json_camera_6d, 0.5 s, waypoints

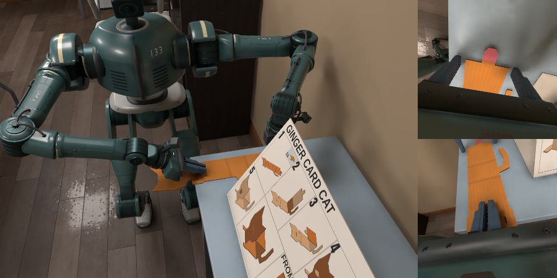R -22 89 1046, 85 27 46, 18 67 -72, 5. L 210 59 1080, 2 73 69, 19 67 -72, 96. Base. Camera 799, -2 -73 -68
{"right": {"position": [-0.022, 0.089, 1.046], "rotation": [0.502, -0.694, -0.516, 0.182, 0.668, -0.722], "gripper": 0.005}, "left": {"position": [0.210, 0.059, 1.080], "rotation": [0.982, -0.145, 0.121, 0.187, 0.671, -0.718], "gripper": 0.096}, "base": [0.000, 0.000, 0.000]}

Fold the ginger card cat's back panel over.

{"right": {"position": [-0.023, 0.096, 1.052], "rotation": [0.519, -0.687, -0.509, 0.185, 0.672, -0.717], "gripper": 0.007}, "left": {"position": [0.210, 0.060, 1.080], "rotation": [0.984, -0.136, 0.113, 0.176, 0.675, -0.717], "gripper": 0.089}, "base": [0.000, 0.000, 0.000]}
